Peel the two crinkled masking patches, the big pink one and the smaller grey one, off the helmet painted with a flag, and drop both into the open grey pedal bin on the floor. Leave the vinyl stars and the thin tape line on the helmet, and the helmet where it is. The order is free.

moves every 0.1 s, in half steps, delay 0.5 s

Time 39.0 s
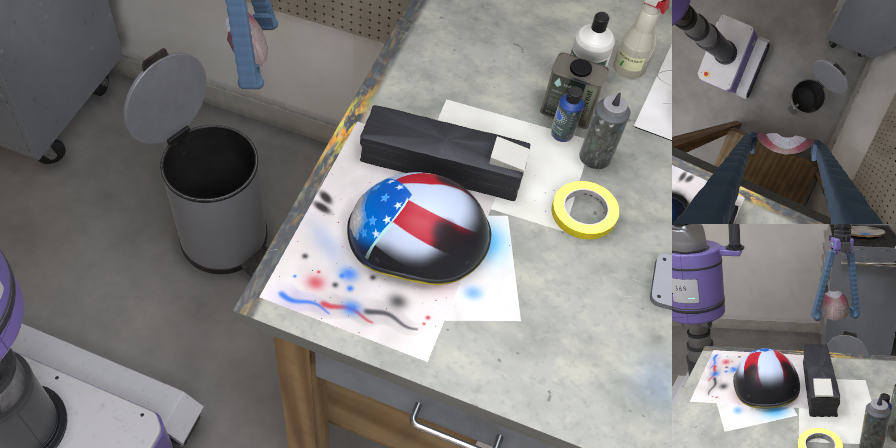C556 R459810560509600497511502599140e403621509

R449580549504500505500
R451580545504500505500
R453582540505500503500
R459584538505500503500
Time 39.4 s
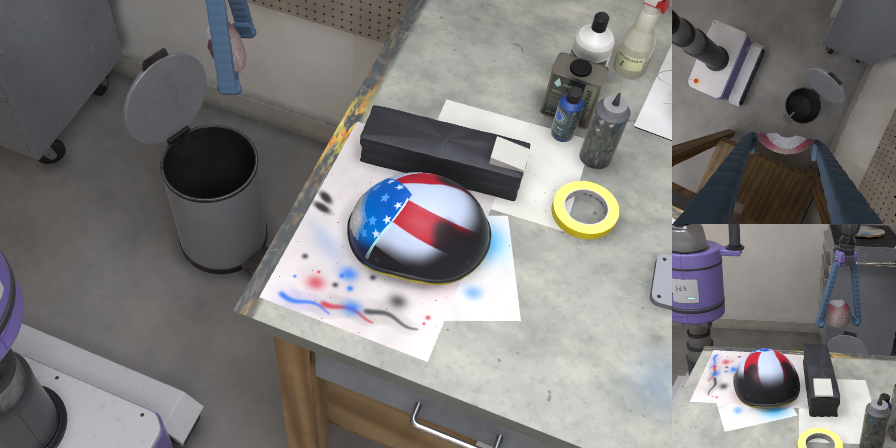C556 R447827572506600497511503599140e402633522

R462586536
R465588533504500502500
R470584527504500502500
R483556517
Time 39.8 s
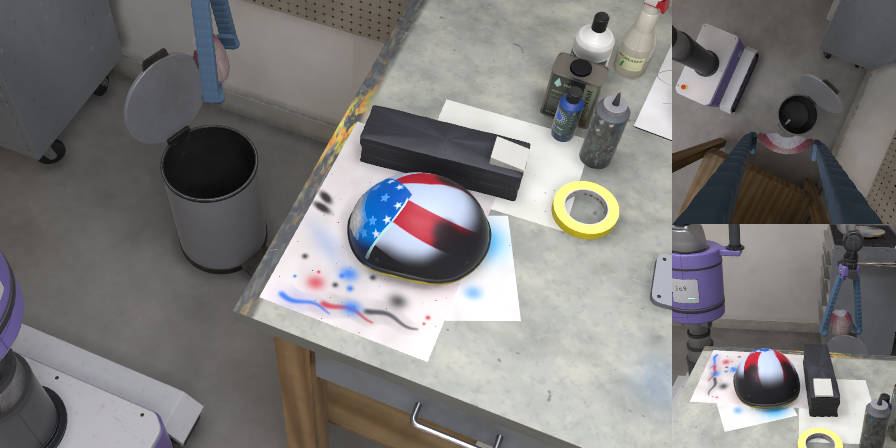C556 R436845582503600497511503599140e400647534

R494520505
hold
hold
hold
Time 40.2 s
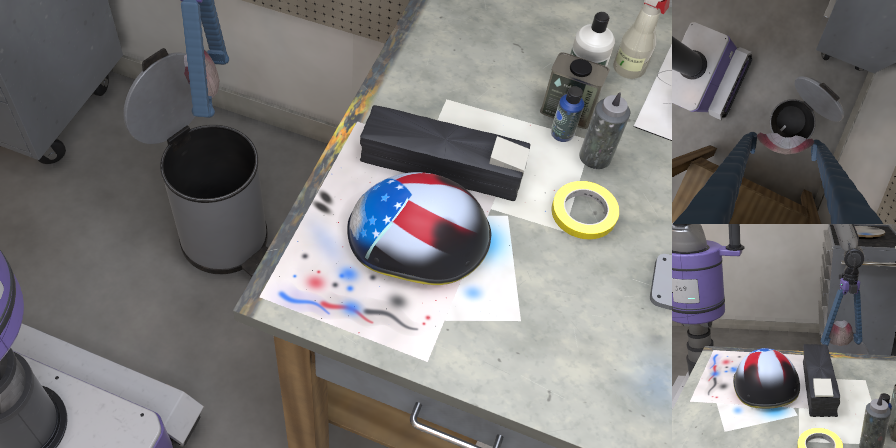C556 R428864590501600498511502599140e399663543

hold
R495542507501500504500
R489588512503500507500
R489610514506500508500
